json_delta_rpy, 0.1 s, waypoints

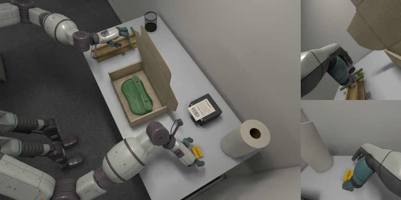R 844 -569 72, 64 -3 -77, -5 -100 0, 64, tips 22 1 153, 22 116 154, 8 55 93. L 771 177 135, 56 17 -81, -82 -3 -58, 46, tips 21 -25 153, 29 -91 155, 6 -90 154. Base. Camera 574 -627 992, 19 39 -90, 90 -43 0

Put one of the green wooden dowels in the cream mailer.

{"right": {"position": {"x": -0.2, "y": 0.1, "z": -1.3}, "rotation": {"roll": 0.0, "pitch": 0.1, "yaw": 0.0}, "thumb": {"thumb_x": -0.1, "thumb_y": 0.7, "thumb_z": 0.7}, "middle": {"middle_x": 0.0, "middle_y": 0.0, "middle_z": -0.1}}, "left": {"position": {"x": 32.3, "y": 81.8, "z": -41.3}, "rotation": {"roll": -0.9, "pitch": -6.3, "yaw": -0.4}, "grip": 0.39, "thumb": {"thumb_x": -0.3, "thumb_y": 0.6, "thumb_z": 0.1}, "middle": {"middle_x": -0.1, "middle_y": 0.6, "middle_z": 0.0}}, "base": {"forward": -0.1, "left": 0.6, "turn_left": 0.0}}
